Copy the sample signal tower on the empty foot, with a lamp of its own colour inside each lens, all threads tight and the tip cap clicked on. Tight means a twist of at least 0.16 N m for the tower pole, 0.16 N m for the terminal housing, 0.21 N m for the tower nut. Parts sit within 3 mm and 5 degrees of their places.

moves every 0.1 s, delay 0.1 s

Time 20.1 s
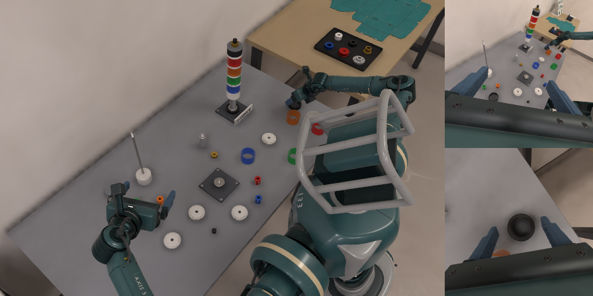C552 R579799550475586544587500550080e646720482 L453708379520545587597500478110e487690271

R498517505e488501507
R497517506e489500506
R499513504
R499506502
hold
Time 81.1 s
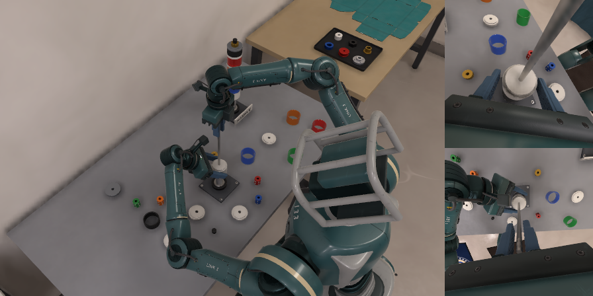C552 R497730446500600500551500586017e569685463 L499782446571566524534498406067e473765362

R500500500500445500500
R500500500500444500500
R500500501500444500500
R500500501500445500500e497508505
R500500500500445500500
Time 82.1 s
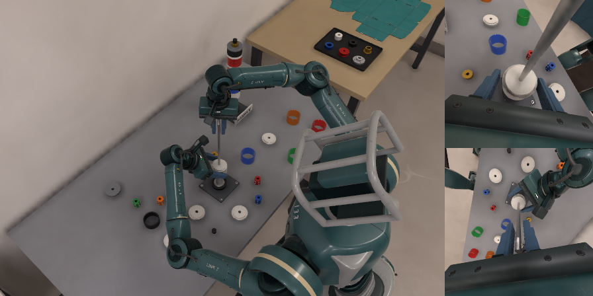C552 R497730446499600500400499498017e566696469 L499782446571566524534498406067e473765362

R500500500500444500500
R500500500500444500500e497502500
R500501500500445500500e500499499
R499500500500445500500
R500500499500444500500e498503501
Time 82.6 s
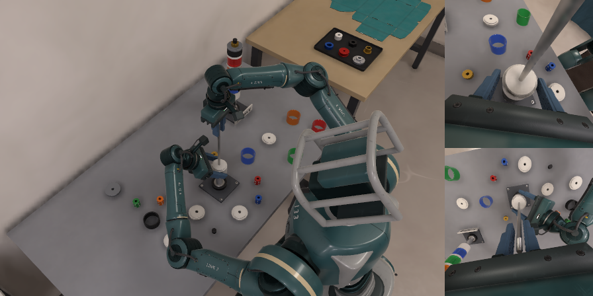C552 R497730446500600500449500414017e566696468 L499782446571566524534498406067e473765362

R500501500500456500500
R500500500500478500500
R500500500500494500500
hold
hold
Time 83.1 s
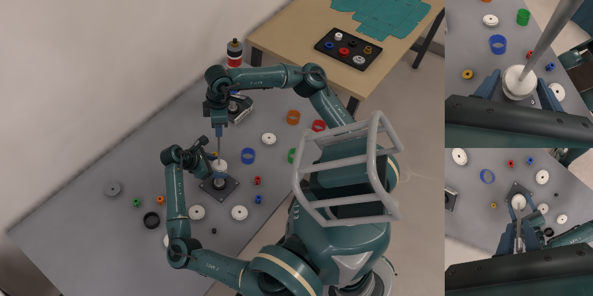C552 R497730446500600500507500400017e565697469 L499782446571566524534498406067e473765362

R500500500500500500482
hold
hold
hold
R500500500500512500500
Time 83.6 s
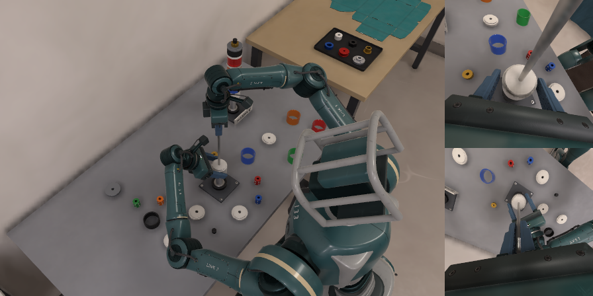C552 R497730446500600500507500400007e565697469 L499782446571566524534498406067e473765362

R500500500500534500500
R500500500500550500500
R500500500500555500500
R501500500500556500500e505489496
R501500500500556500500
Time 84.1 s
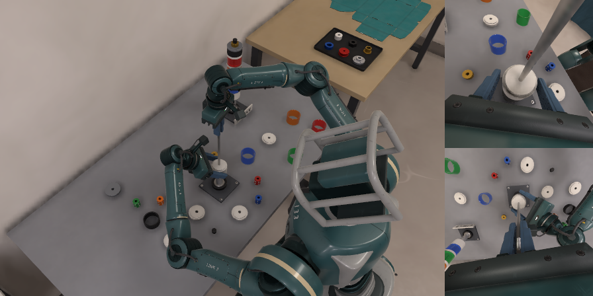C552 R497730446500600500440500420007e566695468 L499782446571566524534498406067e473765362

R501500500500556500500
R500500500500555500500
R500500500500556500500e504489494
R500500500500556500500
R500500499500556500500
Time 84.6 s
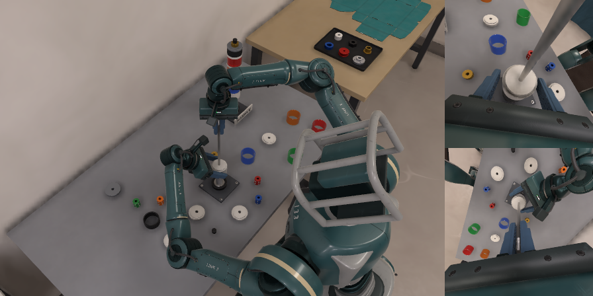C552 R497730446500600500400500509007e568690466 L499782446571566524534498406067e473765362

R500500499500556500500
R500500499500556500500e504488492
R500500499500556500500
R500500499500556500500
R500500500500555500500
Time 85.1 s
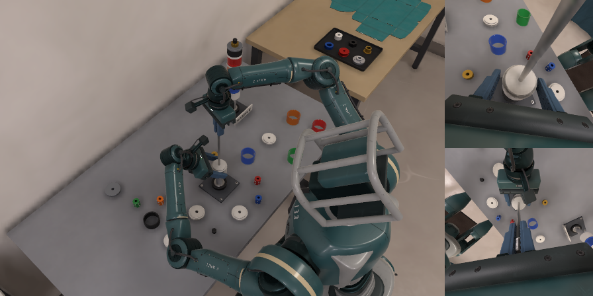C552 R497730446500600500447499585007e570684462 L499782446571566524534498406067e473765362

R500500500500555500500e503488488
R500500499500556500500
R499500499500556500500
R499500500500556500500
R499500500500550500500
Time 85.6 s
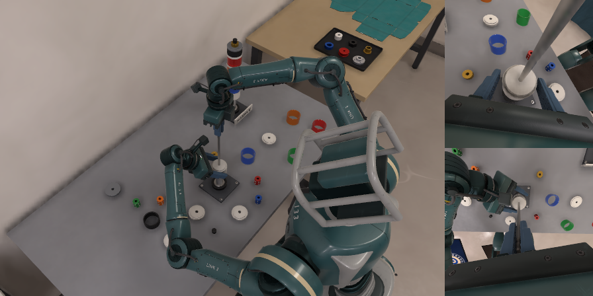C552 R497730446500600500552500585007e571678457 L499782446571566524534498406067e473765362

R500500500500539500500e501491489
R500500500500525500500
R500500500500511500500
hold
hold
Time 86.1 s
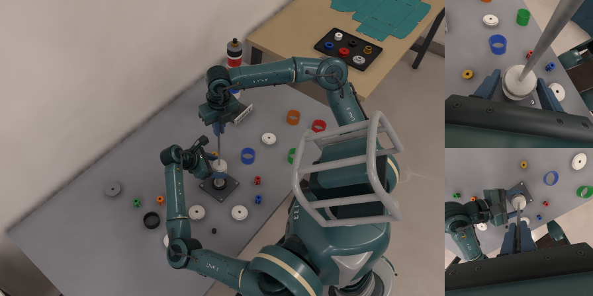C552 R497730446500600500586500550007e572675453 L499782446571566524534498406067e473765362

R500500500500500500511 L500500500500500500479
hold
hold
hold
hold
